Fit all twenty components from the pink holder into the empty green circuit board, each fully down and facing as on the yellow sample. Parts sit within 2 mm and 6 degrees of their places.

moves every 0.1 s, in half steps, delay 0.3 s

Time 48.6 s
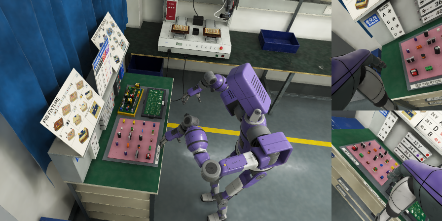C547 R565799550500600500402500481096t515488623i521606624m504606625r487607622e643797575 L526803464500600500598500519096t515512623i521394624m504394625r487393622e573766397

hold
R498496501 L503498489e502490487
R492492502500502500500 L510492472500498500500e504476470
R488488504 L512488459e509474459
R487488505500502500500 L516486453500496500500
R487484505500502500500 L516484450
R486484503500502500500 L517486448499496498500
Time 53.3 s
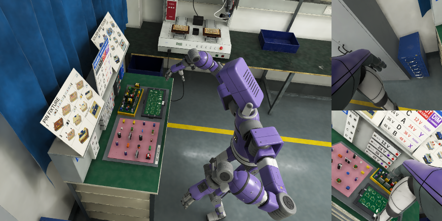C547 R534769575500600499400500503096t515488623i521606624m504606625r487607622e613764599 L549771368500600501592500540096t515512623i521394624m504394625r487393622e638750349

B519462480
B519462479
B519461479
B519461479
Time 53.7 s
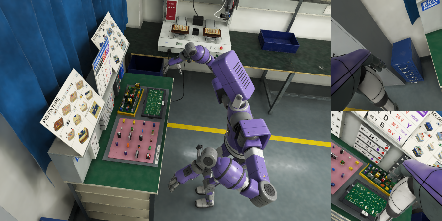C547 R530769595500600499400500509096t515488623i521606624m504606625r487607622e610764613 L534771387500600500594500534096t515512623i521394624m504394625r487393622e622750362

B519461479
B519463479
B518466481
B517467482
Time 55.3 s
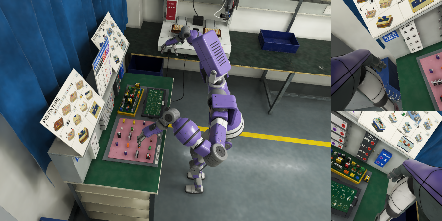C547 R525769652500600499403500525096t515488623i521606624m504606625r487607622e608764659 L495771446500600500598500519096t515512623i521394624m504394625r487393622e577750410

R500502500 L500502500
R499510499e494514500 L499512499e497510500
R497524500500500497500e487532498 L497526500500500497500e494524500
R499538501e482550498 L499538501e492538500
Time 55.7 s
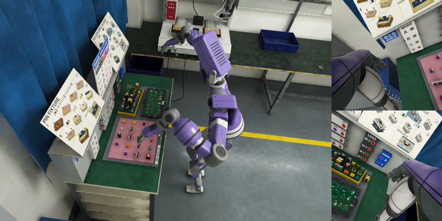C547 R525769652500600499403500525096t515488623i521606624m504606625r487607622e608764659 L495771446500600500598500519096t515512623i521394624m504394625r487393622e577750409

R499542501e482560498 L499542501e496544498
R500552500e482570498 L500552500e499550499
R501552499500500500500e483572497 L501552499e503546497
R500552500e486568497 L503552500e503544497
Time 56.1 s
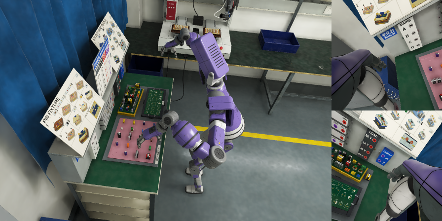C547 R525775652501600499403502525096t515488623i521606624m504606625r487607622e606770659 L495778446502600500598498519096t515512623i521394624m504394625r487393622e576754409

R500544500e487558498 L500542500e501540499
R500536500e489550500 L500536500e500536500
R500534500e492546500 L500534500e500532500
R500532500e492542500 L500532500e500530500
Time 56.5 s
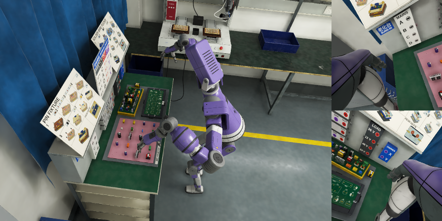C547 R525787652501600499403502525096t515488623i521606624m504606625r487607622e603785658 L495789446501600500598499519096t515512623i521394624m504394625r487393622e577765409

R501528501e493536501 L500528500e500528500
R500536500500500500500e494542500 L500536500e503528500
R500538500e494546500 L501538499e506530500
R500538500e493546498 L501538499e506530500
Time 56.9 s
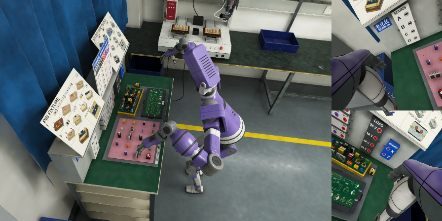C547 R525793652501600499403502525096t515488623i521606624m504606625r487607622e600795658 L495796446501600500598499519096t515512623i521394624m504394625r487393622e577772409

R501534499e494542500 L500534500e503528500
R500534500e494542500 L500534500e506526500
R500536500e494544500 L501538501500500500500e506526500
R500536500e493544498 L500534500e507524502
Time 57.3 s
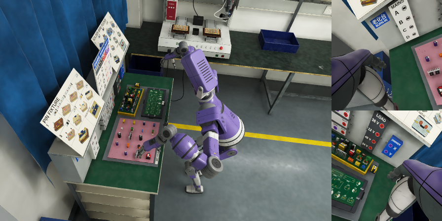C547 R525802652501600499403501525096t515488623i521606624m504606625r487607622e599804658 L495804446501600500598499519096t515512623i521394624m504394625r487393622e578778409

R500538500e496546498 L500536500e508520500
R500538500500500500500e496546498 L500538500e510518502
R500538500e496546498 L500538500e511516503
R500534500500500503500e493546498 L500534500e511516503
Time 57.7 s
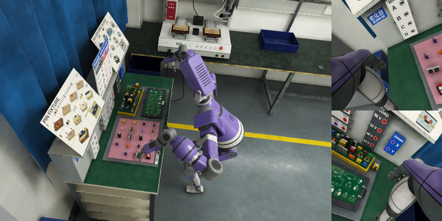C547 R525809652501600499403501525096t515488623i521606624m504606625r487607622e597813658 L495812446501600500598499519096t515512623i521394624m504394625r487393622e579783409

R500528500e490540501 L500528500500500503500e508518503
R503520500e490528501 L500518500e510508505
Re493514501 Le508490503
L500502500
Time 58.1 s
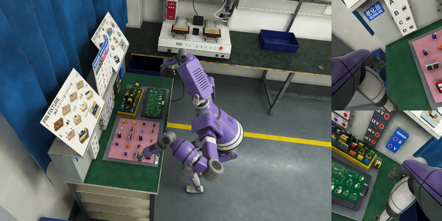C547 R525817652500600499403500525096t515488623i521606624m504606625r487607622e596823657 L495819446501600500598499519096t515512623i521394624m504394625r487393622e581787410

hold
hold
hold
E502500
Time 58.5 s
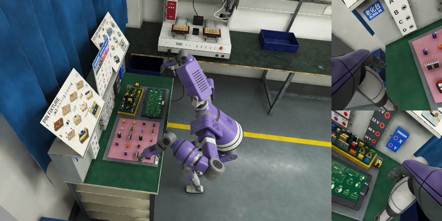C547 R525818652500600499403500525096t515488623i521606624m504606625r487607622e595827657 L495821446500600500598500519096t515512623i521394624m504394625r487393622e582787410

E517500
E539499
E556499
E555499
hold
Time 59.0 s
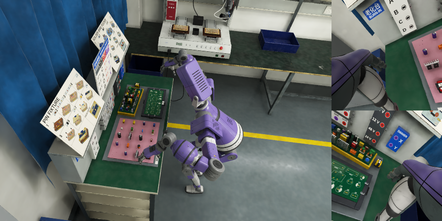C547 R525818652500600499403500525096t515488623i521606624m504606625r487607622e595827657 L495821446500600500598500519096t515512623i521394624m504394625r487393622e582787410

hold
hold
hold
hold
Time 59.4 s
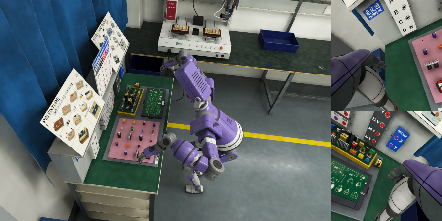C547 R525818652500600499403500525096t515488623i521606624m504606625r487607622e595827657 L495821446500600500598500519096t515512623i521394624m504394625r487393622e582787410

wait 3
Ri501500500r500495501
Rm501500500r500472499
Ri502500500m502500500r501440477
Rr502442452
Rr505469452
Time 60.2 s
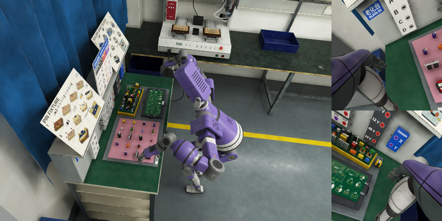C547 R525818652500600499403500525096t515488623i521606624m504606625r487606622e595827657 L495821446500600500598500519096t515512623i521394624m504394625r487393622e582787410

Rr502493469
hold
Rr500500495
hold
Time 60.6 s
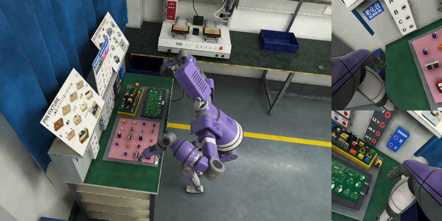C547 R525818652500600499403500525096t515488623i523606624m506606625r490540579e595827657 L495821446500600500598500519096t515512623i521394624m504394625r487393622e582787410

R497500499
R492502498496504500500
R488506495494508501500e490506499
R482510492492510502500e487512498
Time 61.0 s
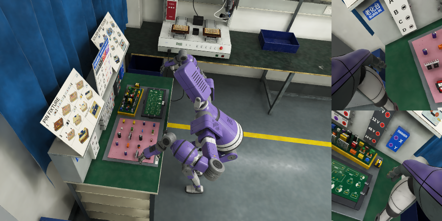C547 R525818652500600499403500525096t515488623i523606624m506606625r490541567e595827657 L495821446500600500598500519096t515512623i521394624m504394625r487393622e582787410

R475512489488514502500e483510498
R472512486484516504500e480508497
R465512483484518504500e478512498
R461514479482522505500e473512497
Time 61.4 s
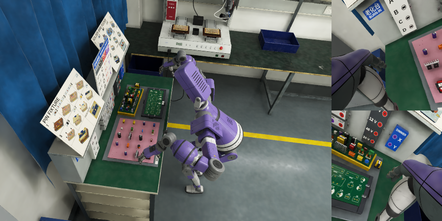C547 R522820650499600494405501530096t515488623i523606624m506606625r490541566e593828657 L495821446500600500598500519096t515512623i521394624m504394625r487393622e582787410

R454516475480524505500e470512496
R449516471478526505500e467512493
R445514467476528506500e462510494
R442512461477528508500e459510493
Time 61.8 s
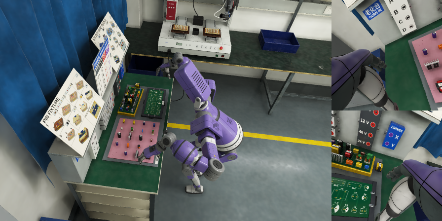C547 R514823646494598482410503544096t515488623i523606624m506606625r490541566e588830657 L495821446500600500598500519096t515512623i521394624m504394625r487393622e582787410

R440510458477528508500e457508492
R438508455477528508500e454504491
R434506448477526508500e448502490
R438504429481512506500
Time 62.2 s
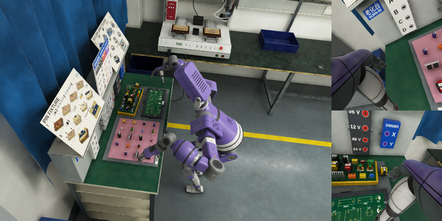C547 R502825638485593468421508560096t515488623i523606624m506606625r490541566e581831656 L495821446500600500598500519096t515512623i521394624m504394625r487393622e582787410

R445500405483494503500
R454496386490478499500e420500471
R463492376496468497500e418492468
R470486372502464499500e420482467
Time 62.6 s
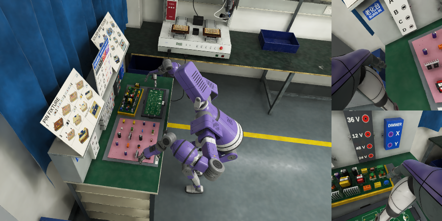C547 R488826624476587456429515568096t515488623i523606624m506606625r490541566e569832654 L495821446500600500598500519096t515512623i521394624m504394625r487393622e582787410

R479482372506462499500e418472463
R488478376511462499500e422462463
R495478384513464499500e428452462
R502478393519468501500e436444463
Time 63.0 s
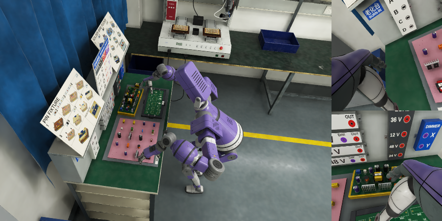C547 R481824598488587451416517551096t515488623i523606624m506606625r490541566e552830647 L495821446500600500598500519096t515512623i521394624m504394625r487393622e582787410

R506480405522472502500e442440461
R510484416523474501500e452438463
R513488429524478502500e459440463
R512490440525482504500e466436464
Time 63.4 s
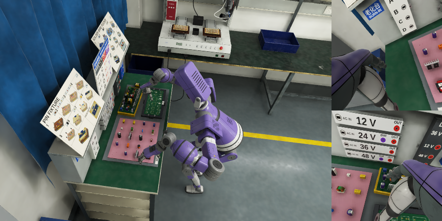C547 R480819574499592461406512531096t515488623i523606624m506606625r490541566e536819639 L495821446500600500598500519096t515512623i521394624m504394625r487393622e582787410

R512492452524484502500e474442471
R511492462523488503500e481444474
R509494472521490504500e487450477
R506494478518492504500e490456478
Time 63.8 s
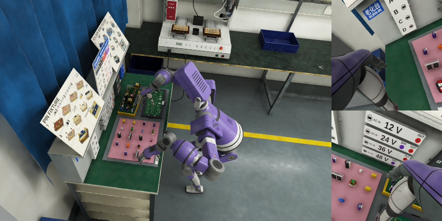C547 R483817560502598479402506518096t515488623i523606624m506606625r490541566e526806631 L495821446500600500598500519096t515512623i521394624m504394625r487393622e582787410

R505496484515496503500e493464483
R503500489513498502500e494472485
R503498494510498501500e498480492
hold
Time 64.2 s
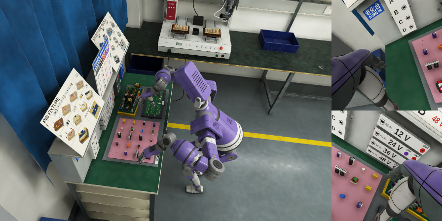C547 R485816555501600494401502512096t515488623i523606624m506606625r490541566e523795625 L495821446500600500598500519096t515512623i521394624m504394625r487393622e582787410

hold
hold
R482506501t500503501i500494501m500497500e504490503
R463514504t500508501i500488501m500491500e505490504
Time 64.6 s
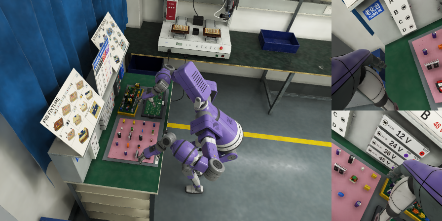C547 R485816554500600500401500511096t515488623i523606624m506606625r490541566e522791623 L495821446500600500598500519096t515512623i521394624m504394625r487393622e582787410

R444520506t500512501i501486501m500488500
R430526507t500512500i501488500m500488500
R418532509t500511500i500489500m500488500e491514491 L500500500
R410534511t500512500i500489500m500488500
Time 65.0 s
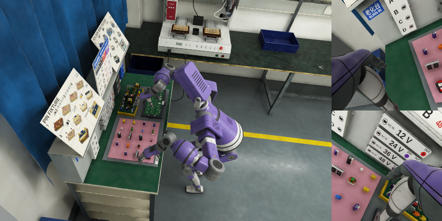C547 R480818555500600500401500511090t515494624i523596626m506600625r490541566e523789623 L495821446500600500598500519096t515512623i521394624m504394625r487393622e582787410

R405536510t500507500i500496500m500488500
R404540508t500505500i500496500m500495500
R407548511t500504500m500496500
R416554510t500504500
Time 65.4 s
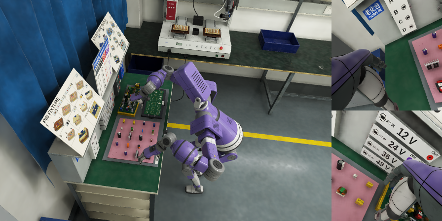C547 R462824557501600500401501511060t515508624i524581626m506584625r490541566e521793621 L495821446500600500598500519096t515512623i521394624m504394625r487393622e582787410

R435560507t500502500
R455562502t500509499i500494499m500495499r500500498
R476556502t500502500i500499500m500499500r500500499
R491542500i500501500m501501500
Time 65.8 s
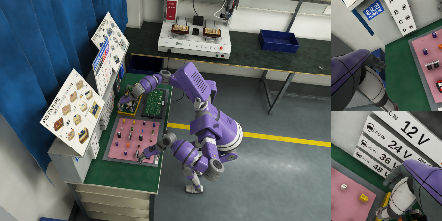C547 R444835559501600500401501511051t515513624i524579626m506579625r490541566e517799614 L495821446500600500598500519096t515512623i521394624m504394625r487393622e582787410

R498524501t500497500r500500501
Rt500498500
hold
hold
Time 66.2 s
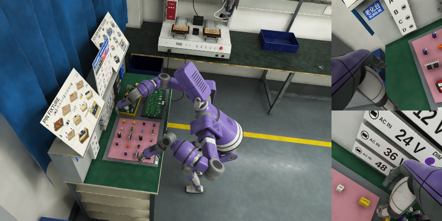C547 R439845559501600500401500511047t515516624i524578625m506578625r490541565e515805611 L495821446500600500598500519096t515512623i521394624m504394625r487393622e582787410

R501512490t500505500i500495500m500495500
R505526481
R507538476t500505500i500495500m500495500
R506544474t500504500i500495500m500495500
R503544480t500503500i500495500m500495500
